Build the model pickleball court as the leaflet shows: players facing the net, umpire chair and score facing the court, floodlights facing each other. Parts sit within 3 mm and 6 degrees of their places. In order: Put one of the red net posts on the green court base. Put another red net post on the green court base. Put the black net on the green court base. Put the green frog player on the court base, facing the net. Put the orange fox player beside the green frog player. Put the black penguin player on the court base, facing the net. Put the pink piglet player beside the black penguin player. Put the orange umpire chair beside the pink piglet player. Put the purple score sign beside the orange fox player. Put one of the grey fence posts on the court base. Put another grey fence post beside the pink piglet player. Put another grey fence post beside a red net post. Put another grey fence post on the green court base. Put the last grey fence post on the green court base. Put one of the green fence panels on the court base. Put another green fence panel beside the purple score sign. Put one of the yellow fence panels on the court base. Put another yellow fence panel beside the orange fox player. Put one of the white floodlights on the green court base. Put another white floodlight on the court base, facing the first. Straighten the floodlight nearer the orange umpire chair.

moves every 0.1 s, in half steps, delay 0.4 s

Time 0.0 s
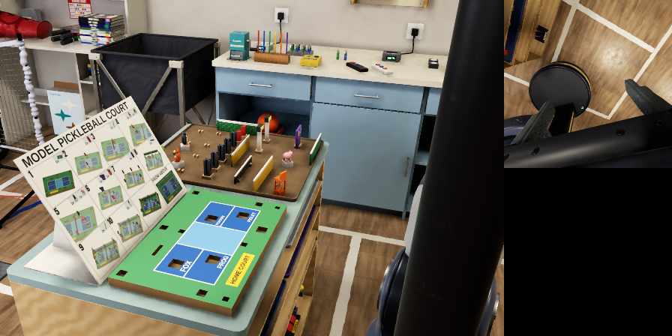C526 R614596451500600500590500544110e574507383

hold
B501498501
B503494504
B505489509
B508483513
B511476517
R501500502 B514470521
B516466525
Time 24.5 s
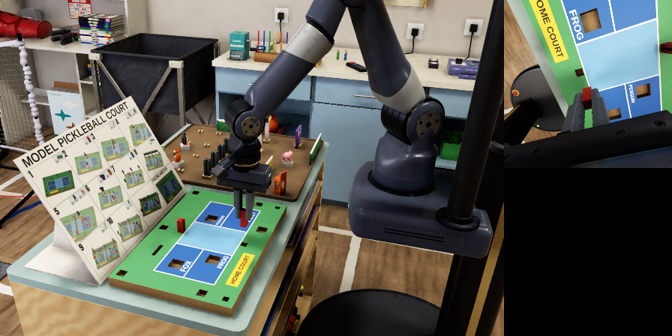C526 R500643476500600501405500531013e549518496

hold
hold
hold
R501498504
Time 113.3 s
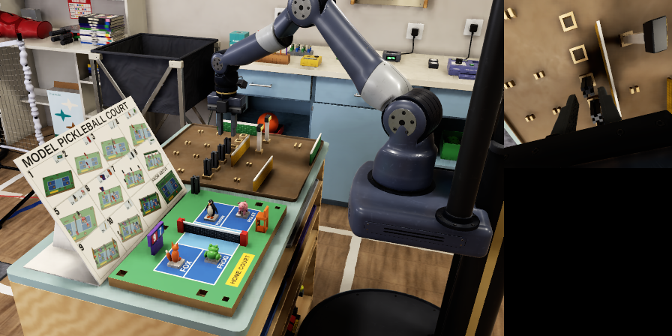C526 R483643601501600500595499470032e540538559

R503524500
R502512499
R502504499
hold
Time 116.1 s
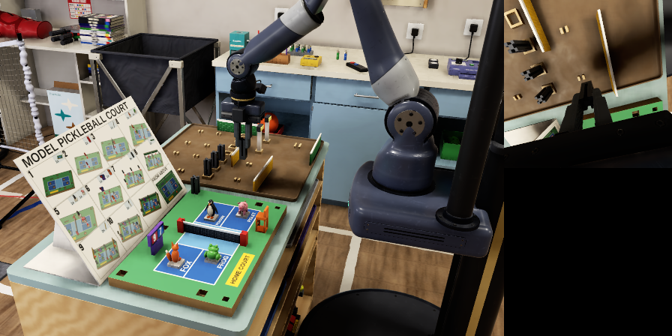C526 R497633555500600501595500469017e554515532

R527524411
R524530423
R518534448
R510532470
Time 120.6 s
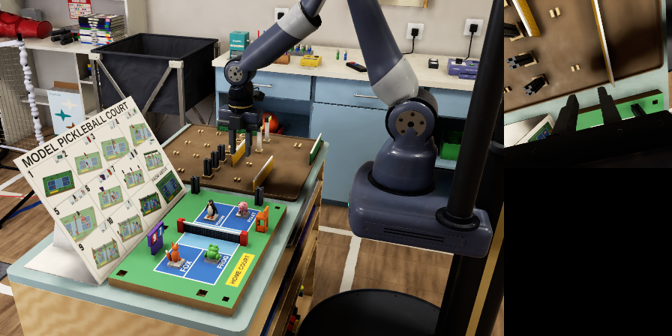C526 R495636551500600499595499469032e552516530

R466514587
R469522577
R479528554
R489530531
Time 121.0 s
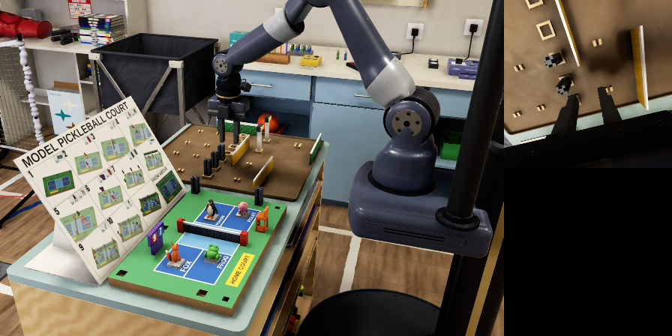C526 R486636573501600499596499471032e545524541

R495520514
hold
hold
hold
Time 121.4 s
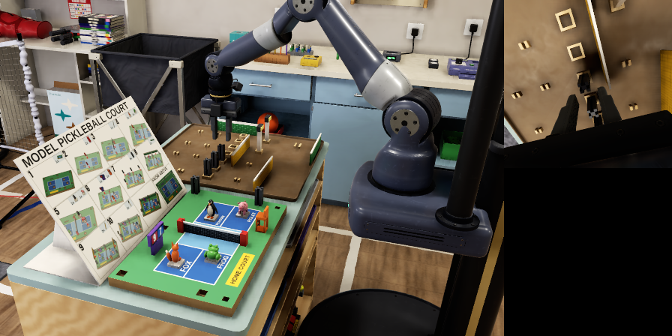C526 R480642587501600499596499471032e539533551

hold
hold
R503498498
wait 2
R502498499
hold
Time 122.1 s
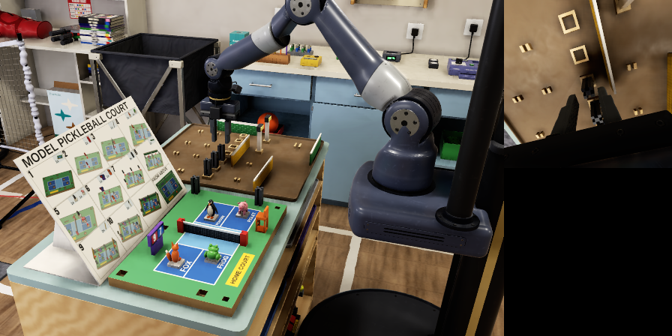C526 R479644588500600500596500471032e538535552

R502500499
R503512500
R501528502500502500500
R501534502
R501530502
R503522500
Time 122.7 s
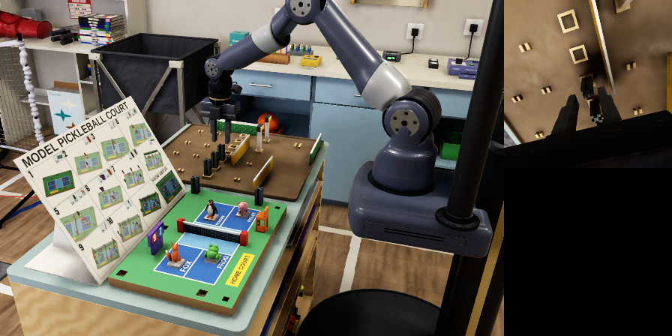C526 R479644588500600500596500471032e538535552

R502512499
R502504499
hold
R503498500500500500468
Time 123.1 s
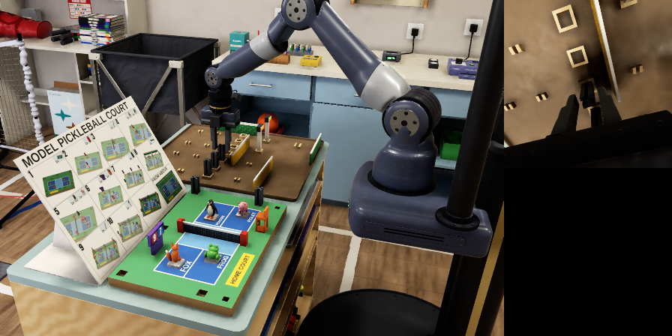C526 R479651588501600500595499470032e536539554

hold
hold
hold
hold
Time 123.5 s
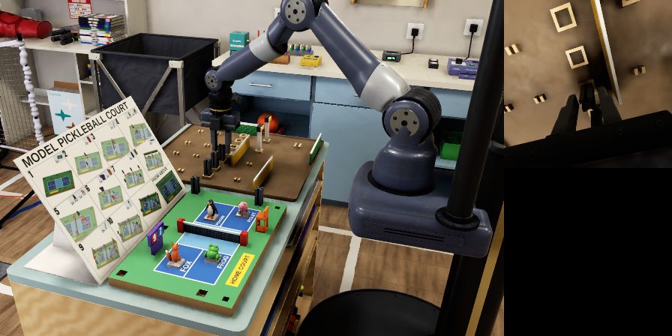C526 R479652588500600500595499470031e535540554

hold
R502470499
R500440497
R500416490
R497408480
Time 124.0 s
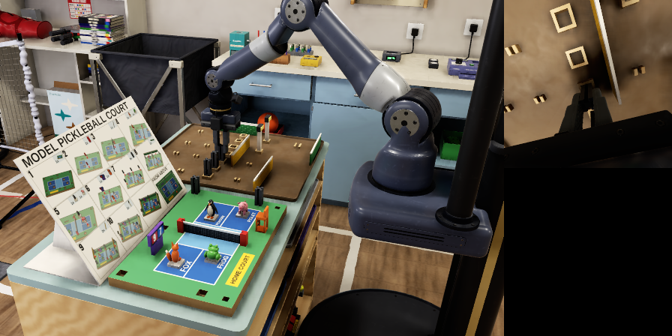C526 R480652588501600500595499470017e535540554

R488420451
R480444422
R474468401
R473484397
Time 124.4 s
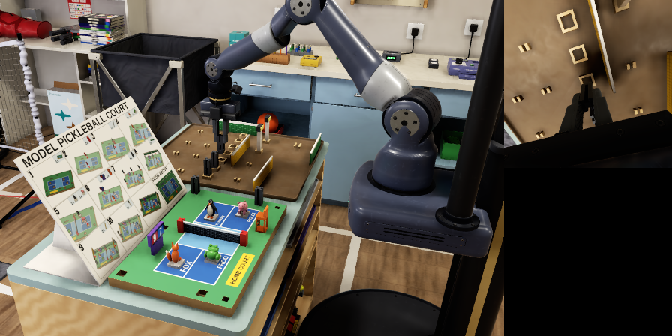C526 R479641587500600500595500470017e539534551

R474496394
R475502396
R474504394
R472502395498502501500
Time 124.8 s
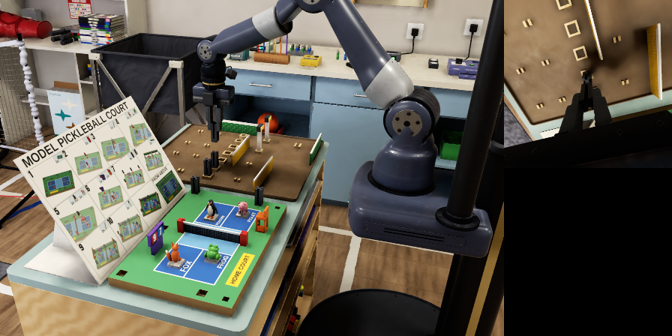C526 R475628572501600500595500470017e542527541

R472502395
R473504397
R472504395
R472504395
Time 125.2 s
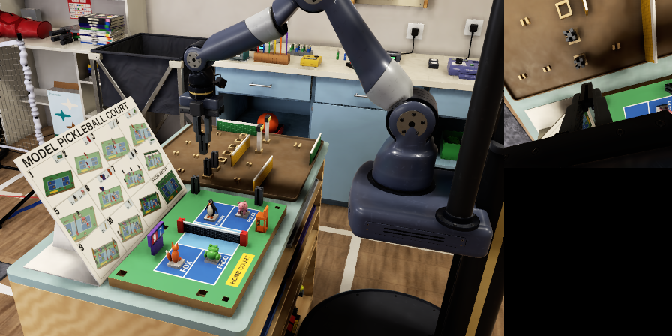C526 R469628549501600500595499470017e539525531

R472504398
R472506398
R473514397
R475522403
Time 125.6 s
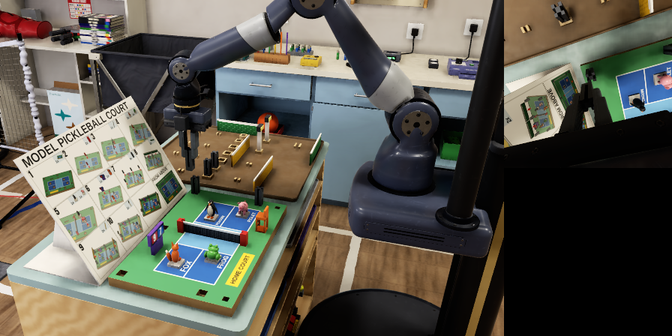C526 R463629526501600500595499469017e535527520

R477538414
R481550433
R491552459
R497544480
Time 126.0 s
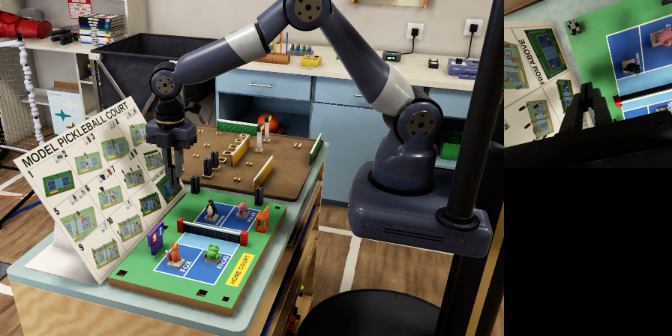C526 R456631503501600500595499469017e530532510

R499524496
hold
hold
R503498500
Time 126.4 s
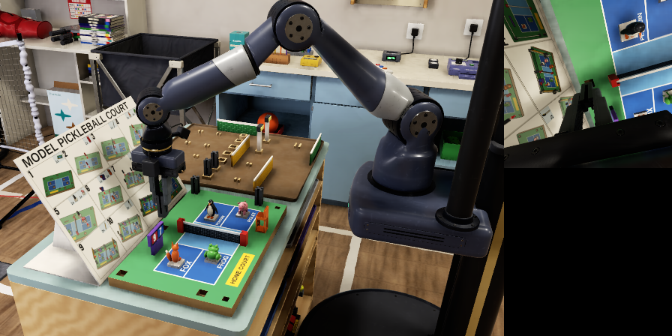C526 R452641488501600500595499469017e524541502

hold
hold
R502498503
hold
hold
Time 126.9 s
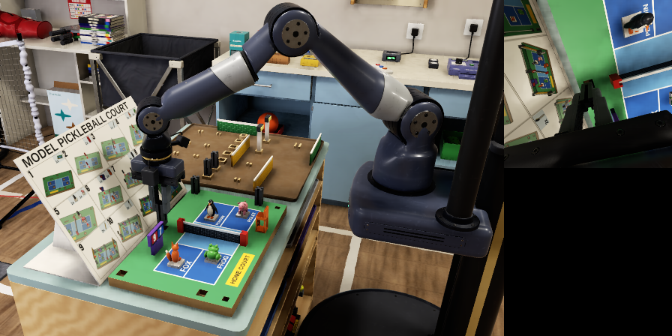C526 R452645487501600500595499469017e523542501

hold
R506502501
R507508499
R506510501
R503510500
R501510502
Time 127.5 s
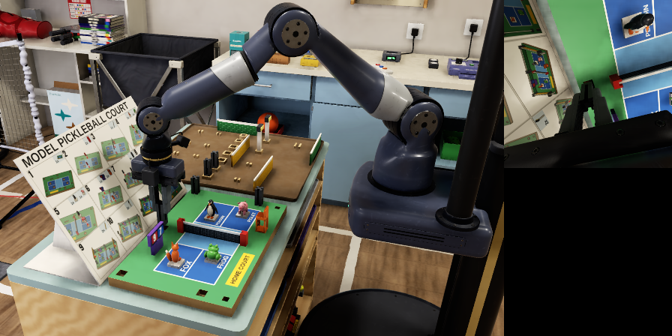C526 R452645487501600500595499469017e523542501

R501512502
R504512502
R504510502
R504506502
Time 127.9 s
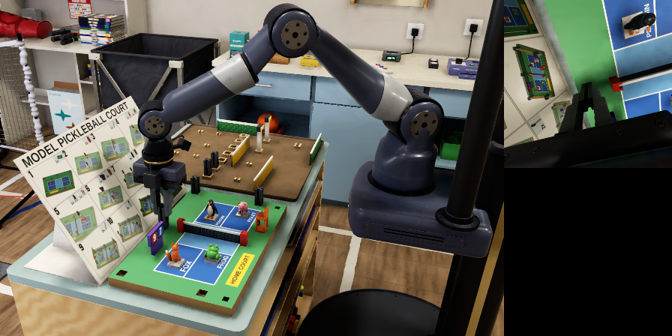C526 R452647487501600500595499469017e523543501

hold
hold
R504500502500502500510
R504500502502502499509
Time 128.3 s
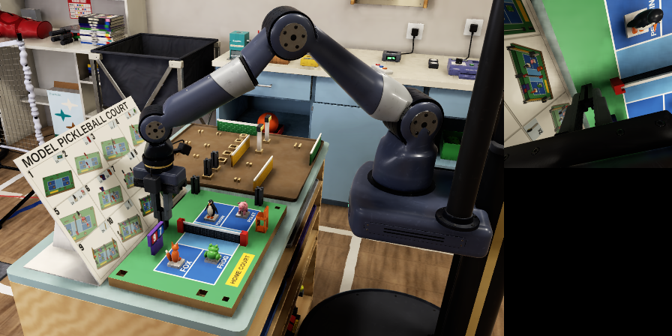C526 R452650487500600499595500469017e522544501

hold
hold
R501482502
R501456502
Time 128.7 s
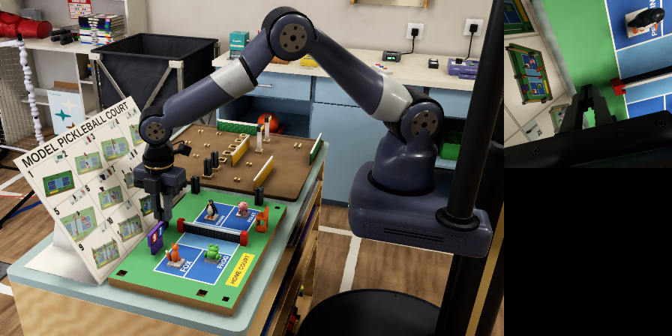C526 R452650487500600499595500469021e522544501

R506438518497498502506
R515438549494498502500
R523452578491500502500
R528470595490500503500
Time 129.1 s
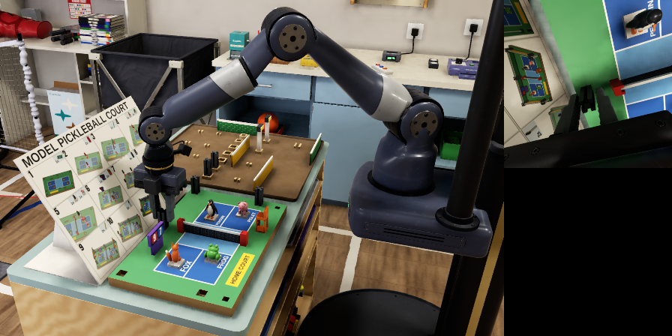C526 R453649487501600500595499468026e522544501

R529486599488500504500
R530494604488500504500
R530496604488500504500
R530498601488498504500
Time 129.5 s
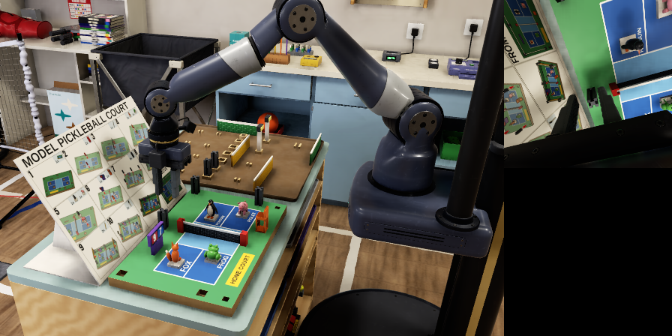C526 R454638494500600497595500469032e528535508

R530498601490498503500
R528498602490500503500
R528498605488500504500
R528498602488500504500
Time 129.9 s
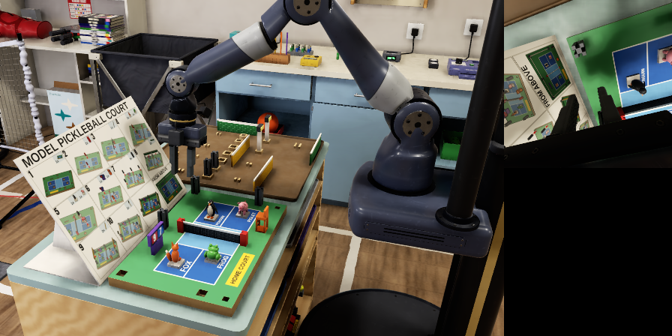C526 R460636516496599488595500469032e533529521

R530500604490500503500
R528502602488498501500
R528508598490498503500
R525516587490500503500
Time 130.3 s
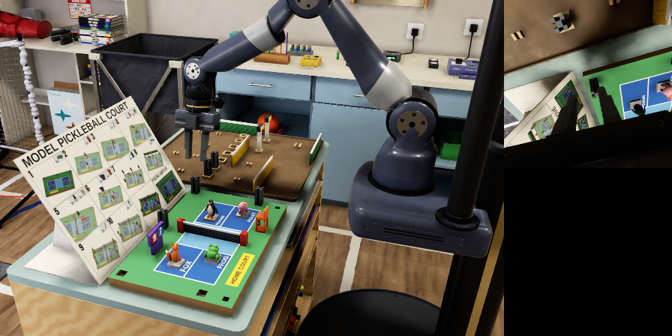C526 R467635541493597478595500470032e537528534

R518524569492500503500
R514532547496500501500
R508526524498500501500
R503512508
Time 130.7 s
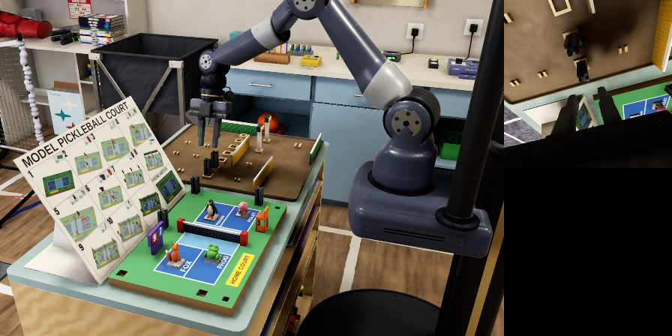C526 R472636563491595470596499471032e539532548

hold
R502498499
hold
hold
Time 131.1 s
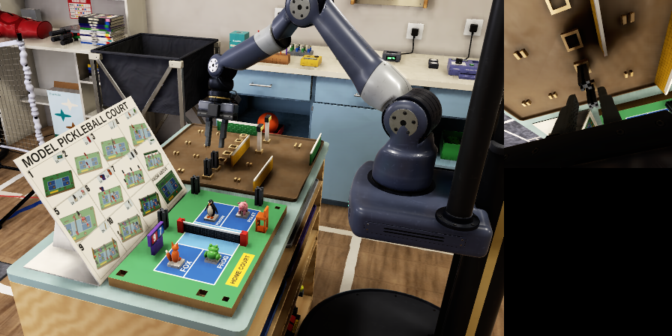C526 R475642574490593465596499471032e538538556

hold
hold
R499498498
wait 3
R502514499
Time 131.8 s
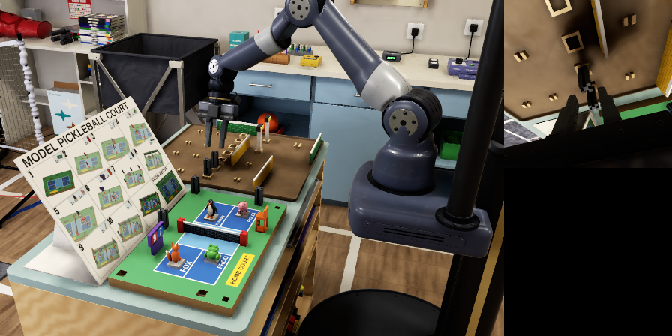C526 R475643574490593466596500471032e538538556

R502530499
R500538497
R502534499
R500522500
R503512500
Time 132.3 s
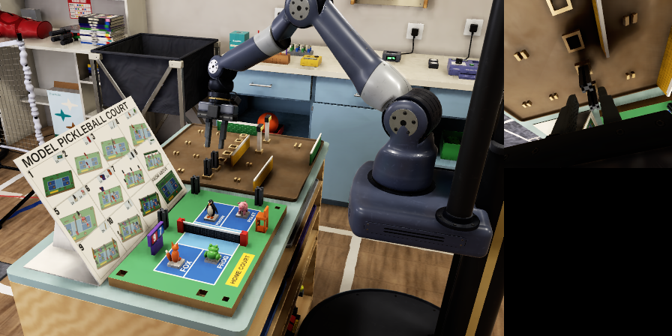C526 R475644574490593466596500471032e538538556

R502504499
hold
hold
R501498502500500500468
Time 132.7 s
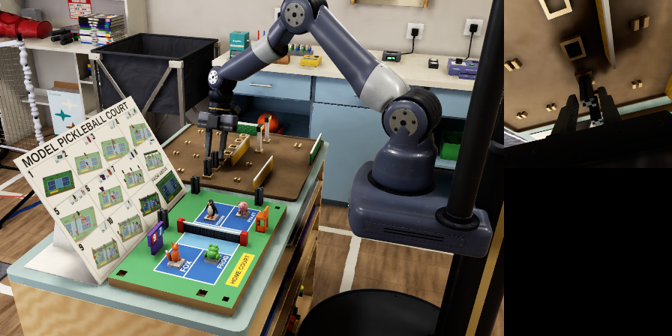C526 R475651574490593466596500471032e536542558

hold
hold
hold
R502498499
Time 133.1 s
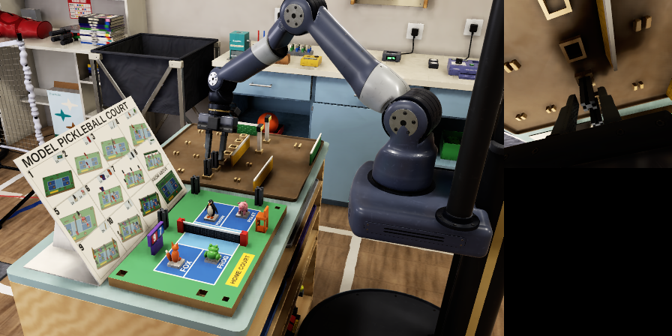C526 R475652574490593466596500471032e535543558

hold
hold
R502470499
R502440499
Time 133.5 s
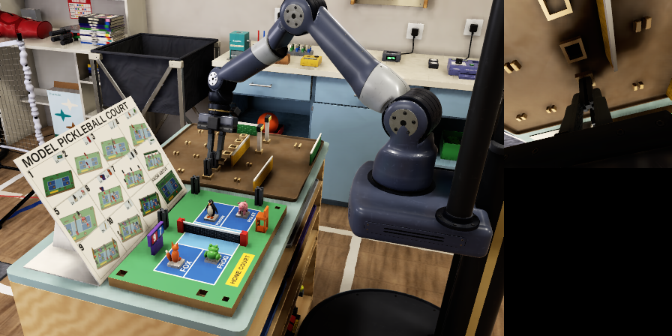C526 R475652574490593466596500471017e535543558

R499416493
R497408480
R488418451
R481440423
R475462403
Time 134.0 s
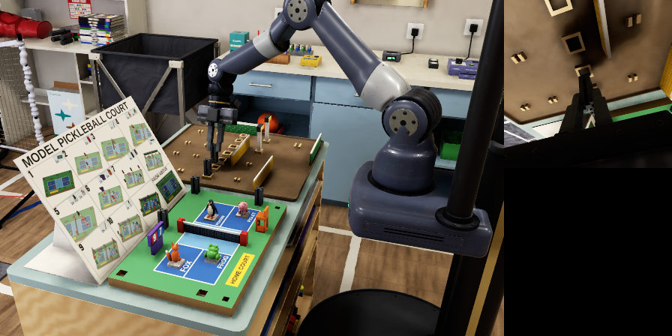C526 R475643574490593466596500471017e537539556

R474480398
R473492397
R473496397
R473498397
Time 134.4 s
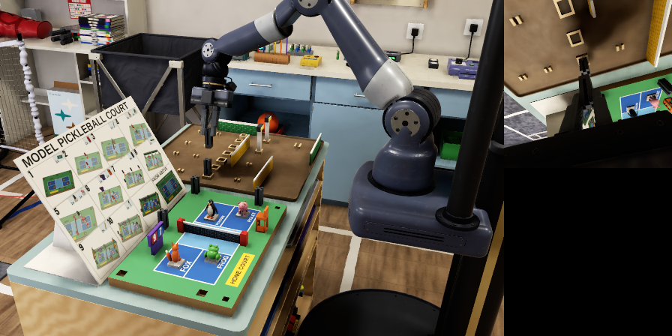C526 R471628561490593466596500471017e541530548

R472500395498502501500
R471500394
R472498398
R472500398
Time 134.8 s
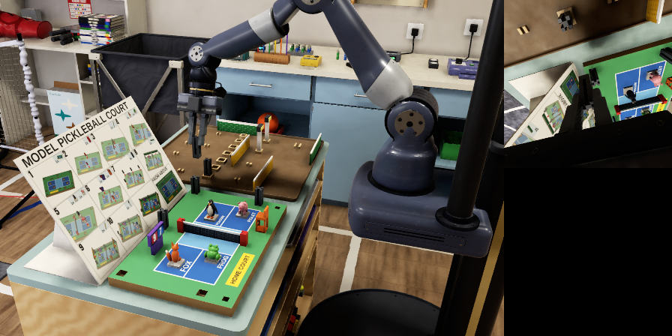C526 R465626539490593466596500471017e540527537

R473500397
R472498395
R472498398
R473500397500502500500
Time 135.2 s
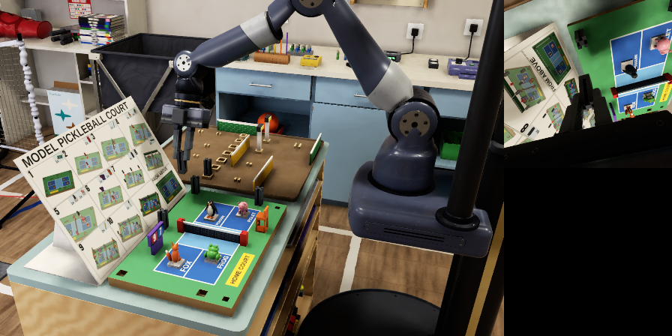C526 R459626516490593466595500470017e537527526

R472498398
R470498396
R472500395
R472502395
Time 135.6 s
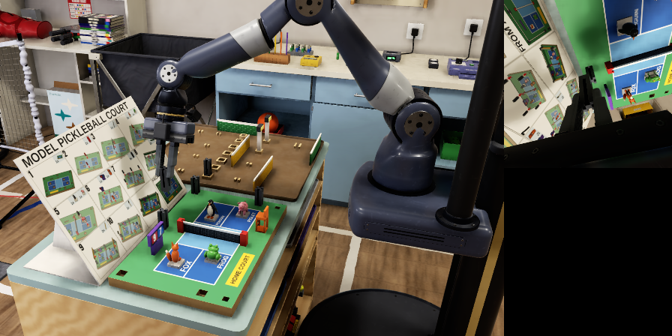C526 R452627493490593466595499470017e533529516

R470504396
R472516402
R473528407
R480548425498502501500
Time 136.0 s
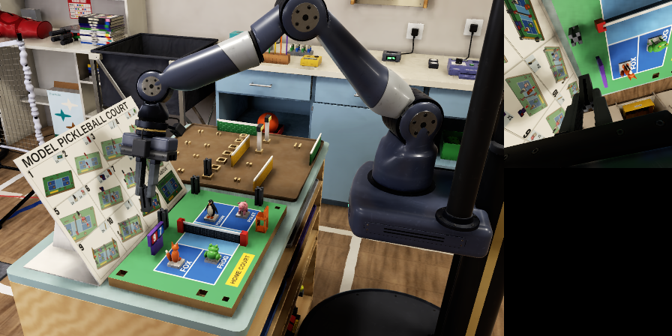C526 R446627470490594466595499469017e528535505

R486560450
R493560475
R498548491
R503526500
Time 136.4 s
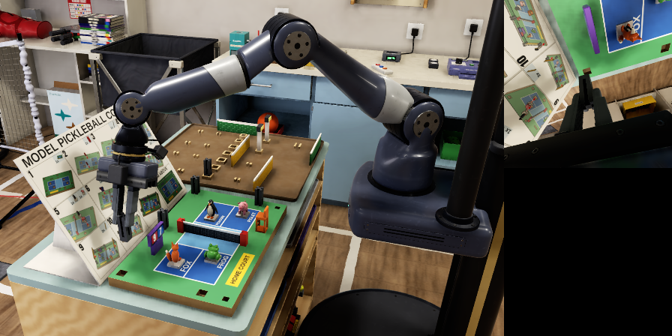C526 R439632449490594466595499469017e522547493

hold
hold
hold
R501498502
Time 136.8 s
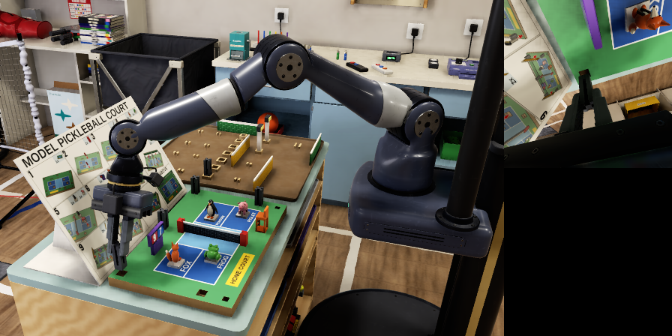C526 R438643444489593466595499468017e519556489

hold
R501500502
R502504499
R502508499
R503510500
R501510502
R501510502
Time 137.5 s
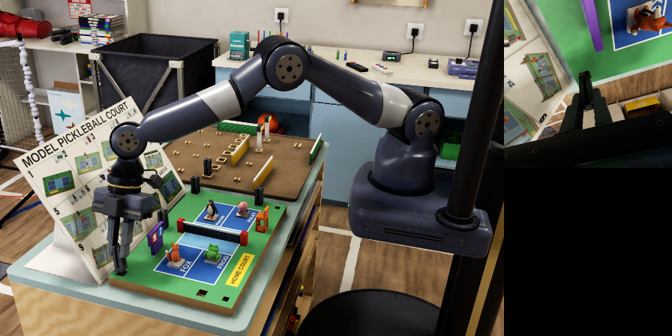C526 R438645444489593466595499468017e518557489

R501510502
R501510502
R501508502
hold
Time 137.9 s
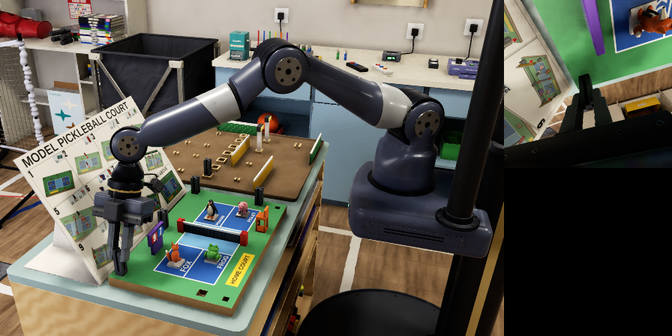C526 R438647443489593466595499468017e518558489

hold
R501500502501498502510
R501500502501498502509
hold
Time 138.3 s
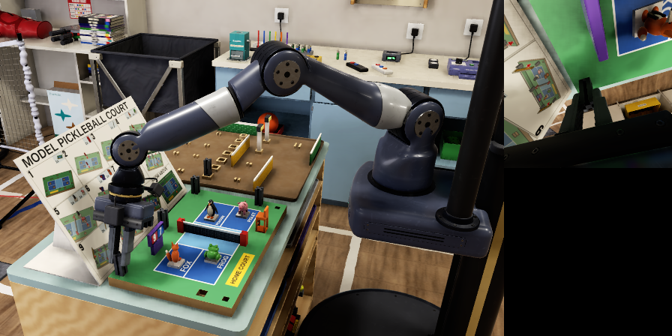C526 R438650443490593466595499468017e517559488

hold
R503492500
R503470500
R504448505
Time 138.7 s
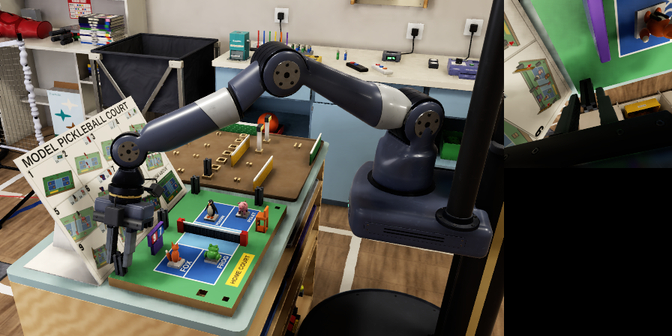C526 R438650443489593466595500469026e517560488

R509434528502500499500
R517438555504500499506
R524456580506500498500
R529478594508500497500
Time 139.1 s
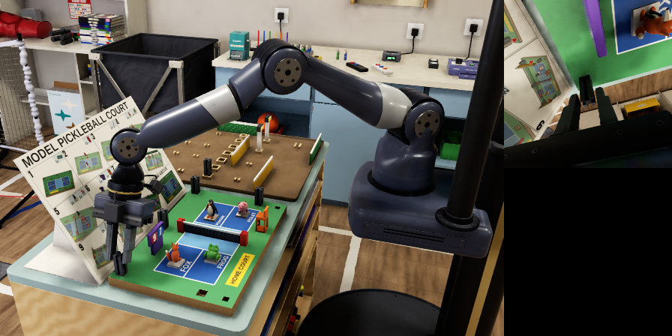C526 R438646443489593466595500469026e518558488

R531488602508500497500
R532494604509500498500
R531498605510500497500
R532500604509498495500
